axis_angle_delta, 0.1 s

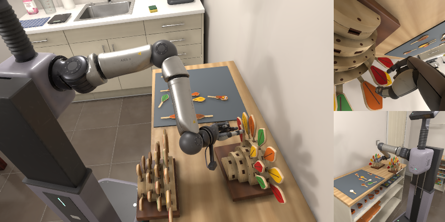R 86 -679 130, 38 -93 0, 75 31 -58, 26, tips 13 13 105, 13 66 106, 6 37 60, -9 34 54. Base. Camera -463 -629 712, 70 25 -67, 24 -97 -11

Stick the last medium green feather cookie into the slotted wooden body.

position: 0.1 1.8 1.8; rotation: -0.62 -0.13 0.78 0.1; gripper: 2.6; thumb: -0.1 0.0 0.0; index: 0.0 0.0 0.0; middle: 0.0 0.0 0.1; ring: 0.0 0.0 0.2
